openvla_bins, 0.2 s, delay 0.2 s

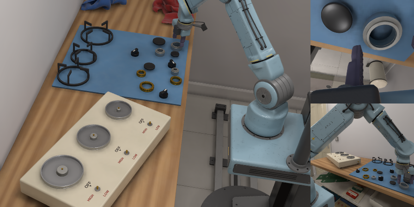R 117 -268 2220, -11 76 64, -40 -63 67, 63. Base. Camera 1252, 9 -76 -64

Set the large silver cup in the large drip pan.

127 134 133 128 128 128 222 128 128 128
